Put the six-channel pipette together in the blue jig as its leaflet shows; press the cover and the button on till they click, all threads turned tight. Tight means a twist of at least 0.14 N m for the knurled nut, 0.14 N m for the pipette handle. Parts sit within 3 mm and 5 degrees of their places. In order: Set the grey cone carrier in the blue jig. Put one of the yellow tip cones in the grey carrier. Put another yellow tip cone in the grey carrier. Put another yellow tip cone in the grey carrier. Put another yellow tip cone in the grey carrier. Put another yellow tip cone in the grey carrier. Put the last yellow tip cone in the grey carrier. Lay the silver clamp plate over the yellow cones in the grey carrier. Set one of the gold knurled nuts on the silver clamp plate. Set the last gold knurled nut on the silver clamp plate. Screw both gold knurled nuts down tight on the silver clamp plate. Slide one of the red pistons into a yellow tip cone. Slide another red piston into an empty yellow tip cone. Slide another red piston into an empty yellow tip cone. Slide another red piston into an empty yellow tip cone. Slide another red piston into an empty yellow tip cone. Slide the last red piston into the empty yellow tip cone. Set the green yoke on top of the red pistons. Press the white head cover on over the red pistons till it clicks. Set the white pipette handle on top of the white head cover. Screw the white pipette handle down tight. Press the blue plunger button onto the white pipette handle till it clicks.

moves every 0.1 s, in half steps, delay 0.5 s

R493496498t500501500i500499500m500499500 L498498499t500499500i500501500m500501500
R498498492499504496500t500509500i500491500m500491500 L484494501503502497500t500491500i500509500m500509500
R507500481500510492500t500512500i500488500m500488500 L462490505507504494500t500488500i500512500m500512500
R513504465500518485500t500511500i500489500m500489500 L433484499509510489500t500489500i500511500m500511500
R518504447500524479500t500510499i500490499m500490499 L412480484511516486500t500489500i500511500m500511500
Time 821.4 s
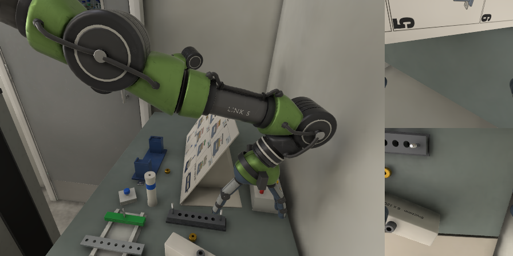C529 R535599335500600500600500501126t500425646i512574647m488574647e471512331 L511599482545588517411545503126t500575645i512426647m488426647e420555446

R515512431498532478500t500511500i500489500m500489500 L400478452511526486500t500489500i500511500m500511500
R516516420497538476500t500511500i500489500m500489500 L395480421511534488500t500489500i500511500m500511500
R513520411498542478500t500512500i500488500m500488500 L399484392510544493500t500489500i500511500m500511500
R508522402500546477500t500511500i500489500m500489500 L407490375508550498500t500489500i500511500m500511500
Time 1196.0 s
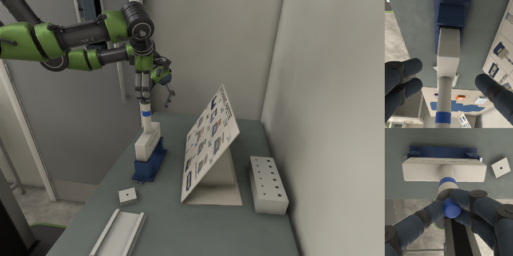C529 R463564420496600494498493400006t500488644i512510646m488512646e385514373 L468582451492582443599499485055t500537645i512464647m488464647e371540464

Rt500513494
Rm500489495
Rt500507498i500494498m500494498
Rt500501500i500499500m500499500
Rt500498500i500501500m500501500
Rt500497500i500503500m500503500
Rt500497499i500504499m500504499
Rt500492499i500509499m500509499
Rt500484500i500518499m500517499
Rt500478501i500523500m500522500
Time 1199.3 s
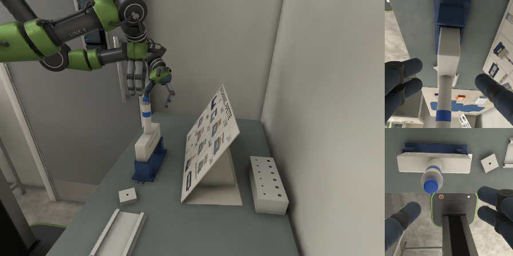C529 R460554413496600494498494400059t500461646i512538646m488538646e382518369 L468582451492582443599499485055t500537645i512464647m488464647e371540464

hold
hold
hold
hold
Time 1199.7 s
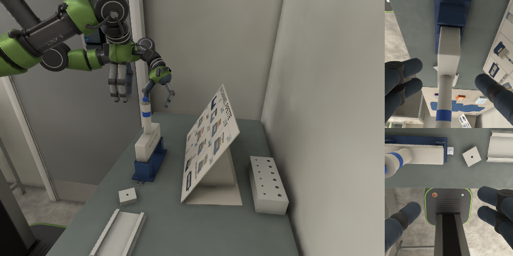C529 R453553398496600494498494400059t500461646i512538646m488538646e376526362 L468582451492582443599499485055t500537645i512464647m488464647e371540464

hold
hold
hold
hold
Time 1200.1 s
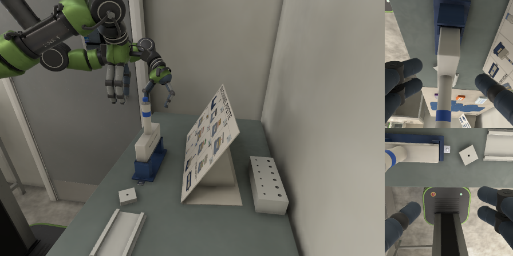C529 R452554397496600494498494400059t500461646i512538646m488538646e375527361 L468582451492582443599499485055t500537645i512464647m488464647e371540464

hold
hold
hold
hold
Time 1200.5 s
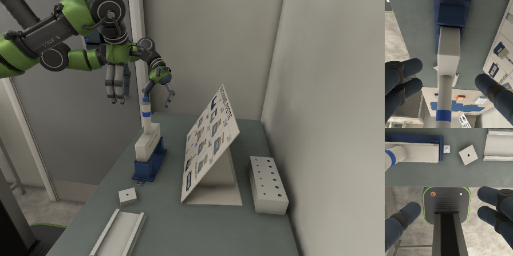C529 R452553397496600494498494400059t500461646i512538646m488538646e375527361 L468582451492582443599499485055t500537645i512464647m488464647e371540464

R496498497
hold
hold
hold
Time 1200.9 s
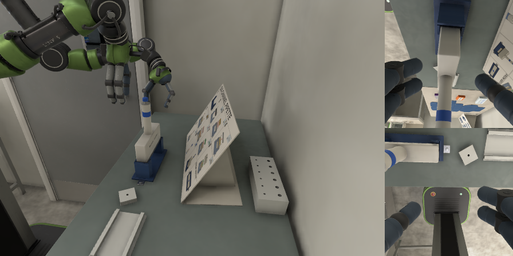C529 R452553397496600494498494400059t500461646i512538646m488538646e375527361 L468582451492582443599499485055t500537645i512464647m488464647e371540464

done
